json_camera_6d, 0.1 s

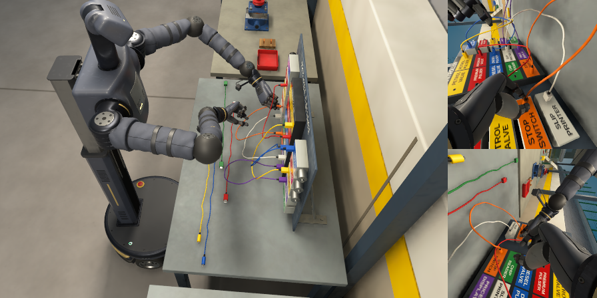R 95 -123 1476, 82 41 40, 8 -78 62, 10, tips 15 29 124, 15 65 125, 7 43 74, -10 40 66, -21 39 60. L 250 -203 1593, 81 41 41, 7 -78 63, 3, tips 15 -34 124, 17 -57 126, 7 -45 63, -10 -43 56, -22 -41 51. Base. Camera 1260, 0 -62 -78
{"right": {"position": [0.095, -0.123, 1.476], "rotation": [-0.568, 0.479, 0.670, 0.079, -0.778, 0.623], "gripper": 0.010, "thumb": [0.015, 0.029, 0.124], "index": [0.015, 0.065, 0.125], "middle": [0.007, 0.043, 0.074], "ring": [-0.010, 0.040, 0.066], "little": [-0.021, 0.039, 0.060]}, "left": {"position": [0.250, -0.203, 1.593], "rotation": [-0.577, 0.479, 0.661, 0.073, -0.776, 0.626], "gripper": 0.003, "thumb": [0.015, -0.034, 0.124], "index": [0.017, -0.057, 0.126], "middle": [0.007, -0.045, 0.063], "ring": [-0.010, -0.043, 0.056], "little": [-0.022, -0.041, 0.051]}, "base": [0.000, 0.000, 0.000]}

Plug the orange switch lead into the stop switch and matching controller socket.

{"right": {"position": [0.096, -0.123, 1.476], "rotation": [-0.568, 0.478, 0.670, 0.079, -0.778, 0.623], "gripper": 0.010, "thumb": [0.015, 0.029, 0.124], "index": [0.015, 0.064, 0.125], "middle": [0.006, 0.044, 0.074], "ring": [-0.010, 0.040, 0.066], "little": [-0.021, 0.039, 0.060]}, "left": {"position": [0.256, -0.204, 1.593], "rotation": [-0.576, 0.479, 0.662, 0.073, -0.777, 0.626], "gripper": 0.000, "thumb": [0.016, -0.051, 0.118], "index": [0.019, -0.039, 0.119], "middle": [0.007, -0.045, 0.063], "ring": [-0.011, -0.043, 0.056], "little": [-0.021, -0.041, 0.051]}, "base": [0.000, 0.000, 0.000]}
